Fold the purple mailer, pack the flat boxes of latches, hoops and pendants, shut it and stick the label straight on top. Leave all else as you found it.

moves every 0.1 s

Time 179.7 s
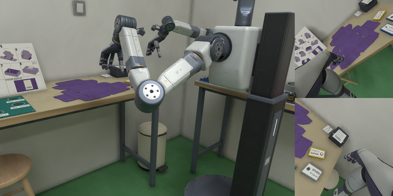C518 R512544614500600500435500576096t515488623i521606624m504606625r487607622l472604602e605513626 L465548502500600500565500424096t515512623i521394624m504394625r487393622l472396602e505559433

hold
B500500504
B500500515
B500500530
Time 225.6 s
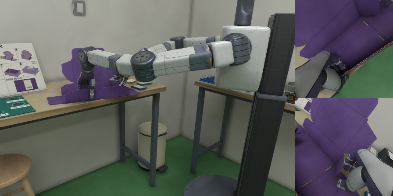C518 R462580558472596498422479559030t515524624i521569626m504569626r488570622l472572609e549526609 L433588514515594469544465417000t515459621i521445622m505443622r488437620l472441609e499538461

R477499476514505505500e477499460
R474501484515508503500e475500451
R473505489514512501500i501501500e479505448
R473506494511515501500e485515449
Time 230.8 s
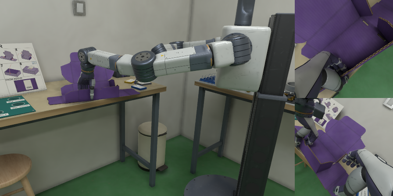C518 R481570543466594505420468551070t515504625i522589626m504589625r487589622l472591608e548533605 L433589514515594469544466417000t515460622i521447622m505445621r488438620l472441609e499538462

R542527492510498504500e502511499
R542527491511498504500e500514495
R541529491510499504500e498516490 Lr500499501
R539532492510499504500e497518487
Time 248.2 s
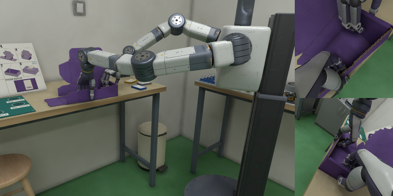C518 R452583548489599492420486442020t515532623i521567625m504568625r488567622l472565609e542497587 L432589514515594469544466417000t516461622i521447621m505447621r487442620l472441609e499538461

Rt501507498i499494499l500499500
Rt501508498i499493498m500495499r500498499l500498500
Rt501509498i500493498r500498499
Rt501510497i500493498m500495499
Rt501512497i500492498
Rt501513496m500494498l500499500
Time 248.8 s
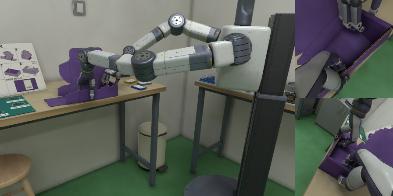C518 R453583548489599492420486442017t515534623i521565625m504566625r488565621l472563609e542497587 L432589514515594469544466417000t516461622i521447621m505447621r487442620l472441609e499538461

Rt501514495i500491497
R496504500t501516495i499490497m500493498l500499500
R496505500t501517494i499489497
Rt502518494
Rt502519493i500489497m501493498r500498500
Rt502520493i500488497
Rt502521492i500488496m501492497
Rt502522491i499487496r500498499
Rt502523491r500497499
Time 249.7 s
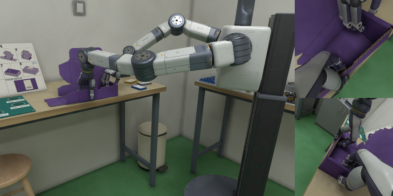C518 R452583548489599492420486442016t515534623i521564625m504565625r487565621l472562609e542497587 L432589514515594469544466417000t516461622i521447621m505447621r487442620l472441609e499538462

Rt502524490i499487496m500492497
Rt502525489i500486495
R497504501499500500500t503526489m500491497
R498502501498500502500t503527488i499485494e503505513
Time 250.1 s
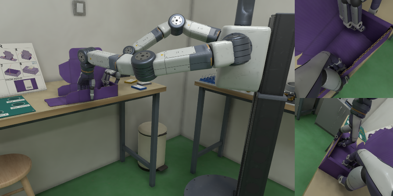C518 R453583548489599492420486442015t515534623i521564625m504564625r487564621l472562609e542497587 L432589514515594469544466417000t516461622i521447621m505447621r487442620l472441609e499538462

R498502501498500503500e504505515
R498501501498500502500t502525489i499486495e504505513
R498499501498500502500t502526489i500485495m500491496e504503511
R499499501498500503500t503527488i500484495m500490496r501497499
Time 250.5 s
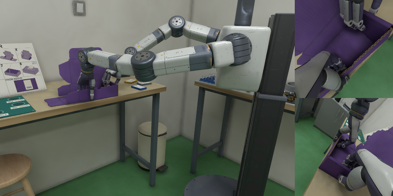C518 R453583548485598489421481442014t515535623i521564625m504564625r487564621l472562609e544500593 L432589514515594469544466417000t516461622i521447621m505447621r487442620l472441609e499538461

R499498502498501503500t503529487i499482494m501488496l501498500
R499497502497501503500t503528487
hold
Rt503528487i500482493m500488495l500497499
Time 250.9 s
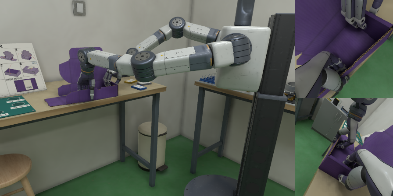C518 R454582548481597486421476443010t515537622i520562625m505562625r488563621l473562609e545501597 L432589514515594469544466417000t516461622i521447621m505447621r487442620l472441609e499538461

hold
hold
Rt503527487i499488496m500494498r500499500l500497500
hold
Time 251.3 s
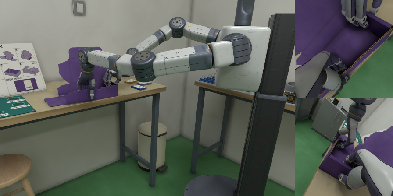C518 R454582549481597486421476443004t515539622i522557624m504558624r488561620l472561609e545501597 L432589514515594469544466417000t516461622i521447621m505447621r487442620l472441609e499538461

hold
R497502500501500497500t502524489i498489495l501496499
R496504500503500495500t501522491i498490496
R496506499504500495500t501520492i499491497m500495498
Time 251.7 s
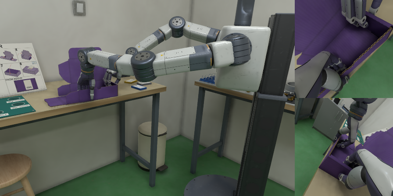C518 R453583549484598488421480442004t515538623i521557624m504558625r488561620l472560609e544500594 L432589514515594469544466417000t516461622i521447621m505447621r487442620l472441609e499538461

R497508499504500494500t501519492i500492497e495498486
R497510500504500494500t501518493i500493498m500496499l501498500e495501488
R497512500504500494500t501517494e495502487
R498513500504501494500t501516494i500494498e495502487
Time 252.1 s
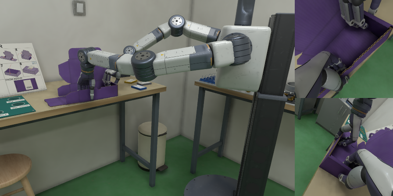C518 R453583549491599493420489441004t515538623i521557625m504558625r488561620l472559609e542498589 L432589514515594469544466417000t516461622i521447621m505447621r487442620l472441609e499538462

R498515500504500494500r500501501l500498499e495505489
R498517500504500493500e494508489
R498518500504500493500t500515494i499494498m501496498
R498519500504500493500r500499500l500499500
